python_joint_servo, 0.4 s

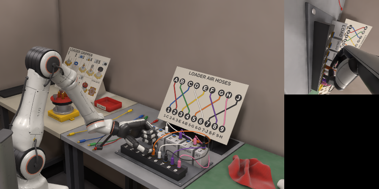R joints 24 13 136 -137 61 60, 445 -407 77, -30 -87 -39, 94 -33 0, 0, tips 25 50 153, 26 78 156, 9 62 104, -14 57 93, -30 56 84. Torso joints 467. Base. Camera -938 -658 890, 91 21 -36, 23 -97 2
arm.servo_j([0.418, 0.228, 2.369, -2.392, 1.069, 1.044])
arm.gripper.move(0.000)
arm.move_thumb(0.025, 0.050, 0.153)
arm.move_index(0.026, 0.078, 0.156)
arm.move_middle(0.009, 0.062, 0.104)
arm.move_ring(-0.014, 0.057, 0.093)
arm.move_little(-0.030, 0.056, 0.084)
torso.move(0.467)
base.move(0.000, 0.000, 0.000)

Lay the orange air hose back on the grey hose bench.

arm.servo_j([0.423, 0.101, 2.350, -2.265, 0.985, 0.904])
arm.move_thumb(0.028, 0.075, 0.141)
arm.move_index(0.031, 0.055, 0.142)
arm.move_middle(0.009, 0.061, 0.096)
arm.move_ring(-0.014, 0.058, 0.086)
arm.move_little(-0.029, 0.057, 0.078)
